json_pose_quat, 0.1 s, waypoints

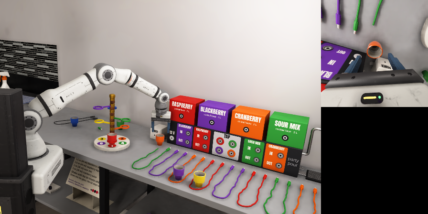R 464 -606 953, 18 -3 -98, 13 99 -1, 80. Base. Camera -1110 -522 1518, 97 -5 -26, -4 -100 5
{"arm": {"position": [0.464, -0.606, 0.953], "rotation": [0.091, 0.066, 0.994, -0.009], "gripper": 0.080}, "base": [0.000, 0.000, 0.000]}

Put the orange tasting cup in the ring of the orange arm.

{"arm": {"position": [0.462, -0.605, 0.922], "rotation": [0.087, 0.060, 0.994, -0.007], "gripper": 0.066}}
